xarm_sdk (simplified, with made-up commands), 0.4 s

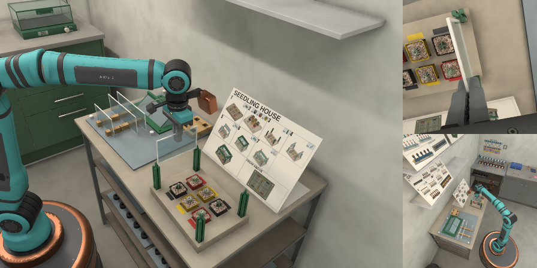R 510 -444 224, 0 -1 -100, 18 98 0, 2. Base. Camera -60 -1062 865, 60 54 -60, 69 -72 4
arm.set_servo_cartesian([510.1, -443.8, 223.7, -179.7, 0.2, 169.6])
arm.set_gripper_position(18)
base.move(0.0, 0.0, 0.0)

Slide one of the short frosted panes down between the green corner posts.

arm.set_servo_cartesian([510.3, -443.6, 210.9, -179.7, 0.2, 169.6])
arm.set_gripper_position(0)
